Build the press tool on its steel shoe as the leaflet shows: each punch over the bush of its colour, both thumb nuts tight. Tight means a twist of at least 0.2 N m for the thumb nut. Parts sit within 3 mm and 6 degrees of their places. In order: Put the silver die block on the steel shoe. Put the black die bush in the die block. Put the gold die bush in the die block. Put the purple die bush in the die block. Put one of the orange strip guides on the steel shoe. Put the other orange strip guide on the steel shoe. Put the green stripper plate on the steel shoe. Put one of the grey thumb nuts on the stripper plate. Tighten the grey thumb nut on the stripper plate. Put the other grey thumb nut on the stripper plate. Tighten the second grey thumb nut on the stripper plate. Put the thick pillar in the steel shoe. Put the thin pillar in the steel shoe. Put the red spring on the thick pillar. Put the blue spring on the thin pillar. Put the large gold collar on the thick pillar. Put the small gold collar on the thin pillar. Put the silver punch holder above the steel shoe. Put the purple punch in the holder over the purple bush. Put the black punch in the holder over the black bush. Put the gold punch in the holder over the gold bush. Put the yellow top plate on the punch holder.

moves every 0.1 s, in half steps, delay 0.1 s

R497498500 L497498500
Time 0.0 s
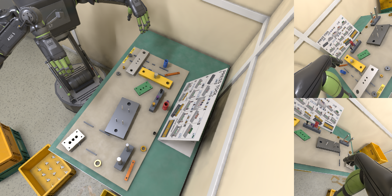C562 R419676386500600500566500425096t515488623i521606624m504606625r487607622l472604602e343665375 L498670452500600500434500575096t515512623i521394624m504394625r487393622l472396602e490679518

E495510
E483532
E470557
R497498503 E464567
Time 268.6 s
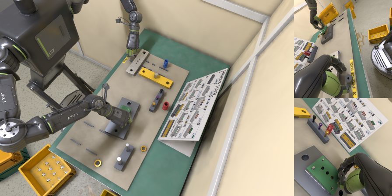C562 R487722336501600500598500480017t514530624i525561625m506562625r490543556l478542551e406651293 L490732458500600500511500599036t515479625i524428626m506428625r490460566l479461560e455649533

R497498499500550500500e535508521
R498498501500550500500e538504523
R498498501500548500500e539506525
R496498502500538500500
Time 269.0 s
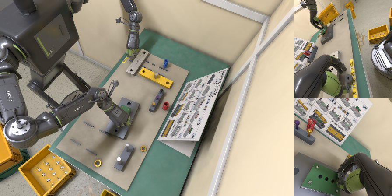C562 R487722335501600500584499445017t515529624i524561626m506562625r490543556l478542551e412653297 L490732458500600500511500599036t515479625i524428626m506428625r490460566l479461560e455648533

R496498502500528500500
hold
R498498501501504502500
hold
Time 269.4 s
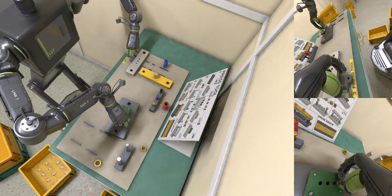C562 R487722335501600500570499429017t514530624i524561626m506562625r490543556l478542551e417654299 L490732458500600500511500599036t515479625i524428626m506428625r490460566l479461560e455649533

hold
Rt505513497i498491497m500495498
Rt502504499i499497499m500498499
Rt500499500i500501500m500501500
Rt500497500i500503500m500503500
Rt501495500i500505500m500505500
Rt501490500i500513499m500510500r500498503l500499504
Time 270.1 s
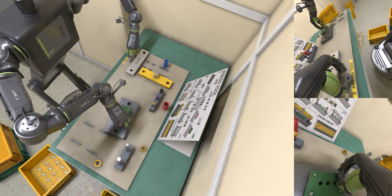C562 R487722336500600500570500429021t514528624i524563626m506564626r490543556l478542551e417654300 L490732458500600500511500599036t515479625i524428626m506428625r490460566l479461560e455649533

Rt501494500i500510499r500499503l500499503
Ri500505500m501504500r500498506l501498505
Rr500499504l500500503
Rt500501500i500499500l500500503
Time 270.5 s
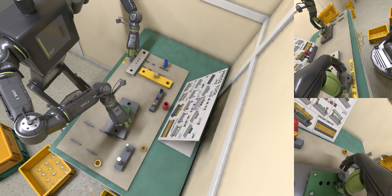C562 R487722336500600500570500429039t515520624i524574625m506574626r490542560l478540554e417654300 L490732458500600500511500599036t515479625i524428626m506428625r490460566l479461560e455649533

R497498499500498500500r500500502l500500502
R497498499500482500500r500500502
R497498499500460500500r500500502l500500501
R496498497500436500500r500500502l501500501e457484472
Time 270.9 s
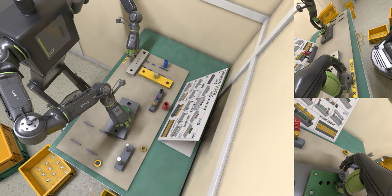C562 R487722336500600500574500433037t515521624i524573625m507573626r490541564l478540558e416654299 L490732458500600500511500599036t515479625i524428626m506428625r490460566l479461560e455649533

R495498498500418500500e446478467
R496498497500410500500r500499501e447478470
R497500499500410500500l500499501e463472480
R498496501502422499500e479462490
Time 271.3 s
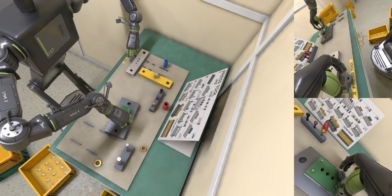C562 R487722336499600499599501483037t515521624i524573625m507573626r490541566l479540559e406650293 L490732458500600500511500599036t515479625i524428626m506428625r490460566l479461560e455648533

R499496498502438499500e495466498
R499496498502446499500e501476502
R499496498501448497500
R499498498499448498500e499524498
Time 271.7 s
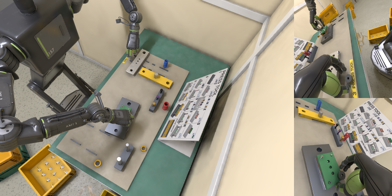C562 R487722336499600500594501534037t515521624i524573625m507573626r490540566l479539560e404643292 L490732458500600500511500599036t515479625i524428626m506428625r490460566l479461560e455649533

R498498496500448500500e499544498
R496500497500446500500
R497500499500436500500
R498496501500426500500
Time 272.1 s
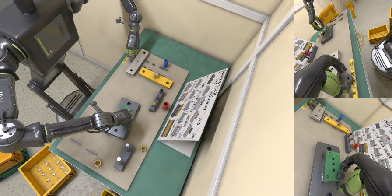C562 R487722335500600499574501567037t515521624i524573625m507573626r490540566l479539560e404650292 L490733458500600500511500599036t515479625i524428626m506428625r490460566l479461560e455648533

R496498502500416500500
R498500501500410500500e565522542
R498500501500408500500e575512552
R498498501500408500500e577508562
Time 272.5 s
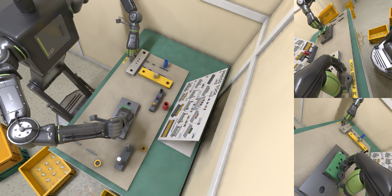C562 R487722335500600500522500598037t515521624i524573625m507573626r490540566l479539560e414658298 L490732458500600500511500599036t515479625i524428626m506428625r490460566l479461560e455649533

R498498501498408501500e580504572
R497498499498408501500e576500578
R497498499498422501500e561498570
R497498499497442499500e542496553
